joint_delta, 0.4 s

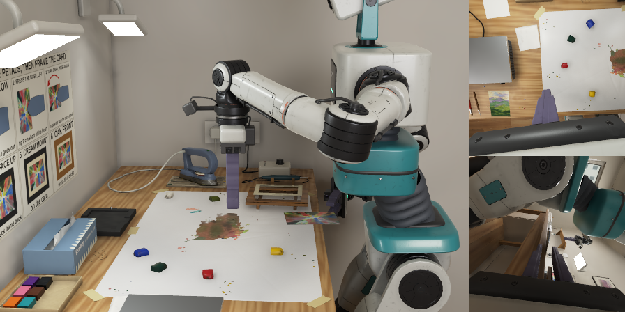R joints -43 26 20 80 125 -102 -40, 127 -255 -2, 24 97 1, 0 -1 100, 26. L joints 78 75 -65 123 -86 103 55, 359 330 208, 0 0 -100, 12 -99 0, 0. Torso joints 338. Base. Camera 231 1567 617, 10 -97 -24, -100 -10 -1

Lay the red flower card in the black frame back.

R498496498512496509505500 B500500500
